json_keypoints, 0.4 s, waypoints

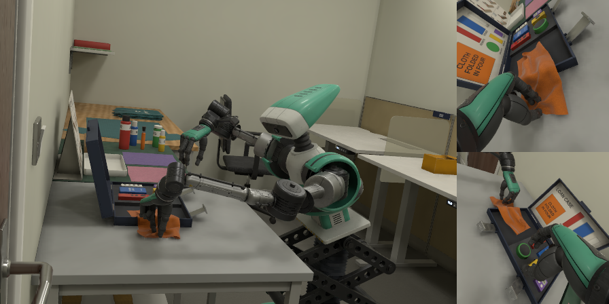R 556 -7 155, 11 9 -99, 81 57 14, 44, tips 15 17 124, 24 76 126, 6 77 126, -10 40 66, -21 39 60. L 698 297 17, 1 -5 -100, -26 96 -5, 11, tips 15 -26 125, 24 -51 126, 6 -53 125, -10 -40 66, -22 -39 60. Base. Camera 917 1695 541, -27 -94 -19, -96 25 12
{"right": {"points": [542.7, -17.7, 273.9, 529.8, -25.1, 150.6, 582.0, 11.3, 159.7], "thumb": [15.1, 17.1, 124.4], "index": [23.9, 76.2, 125.8], "middle": [6.4, 76.5, 125.5], "ring": [-9.8, 40.0, 66.1], "little": [-21.4, 38.8, 59.5]}, "left": {"points": [697.1, 303.1, 136.4, 694.4, 312.0, 15.7, 702.6, 282.1, 17.3], "thumb": [14.7, -26.0, 125.2], "index": [24.4, -50.7, 125.8], "middle": [6.4, -53.2, 125.4], "ring": [-10.3, -40.5, 65.5], "little": [-21.6, -38.9, 59.8]}, "base": [0.0, 0.0, 0.000]}

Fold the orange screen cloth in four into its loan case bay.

{"right": {"points": [543.9, -17.4, 273.4, 530.8, -24.8, 150.0, 583.0, 11.5, 159.1], "thumb": [15.2, 16.8, 124.4], "index": [23.6, 75.4, 125.7], "ring": [-9.8, 39.9, 65.9], "little": [-20.8, 38.7, 58.9]}, "left": {"points": [697.6, 302.5, 131.4, 696.2, 305.5, 11.0, 701.5, 285.9, 12.2], "thumb": [15.3, -37.9, 124.7], "index": [24.2, -46.7, 124.7], "middle": [6.5, -46.7, 125.5], "ring": [-10.3, -40.5, 65.7], "little": [-20.9, -39.0, 59.2]}, "base": [-0.1, 0.2, 0.000]}
